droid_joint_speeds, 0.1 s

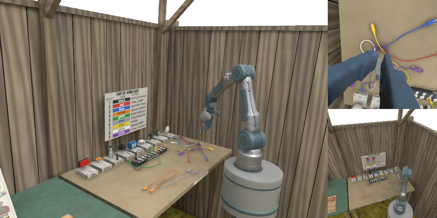R joints 37 15 116 -1 43 -26, 415 -288 1035, 8 -7 -99, 18 98 -6, 10. Torso joints 188. Base. Camera -196 1503 1619, 48 -85 -23, -87 -50 5

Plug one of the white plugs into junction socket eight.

[0.25, -0.34, 0.28, 0.69, -0.54, -0.65, 0.94, 0.000, 0.000, 0.000, 0.00]
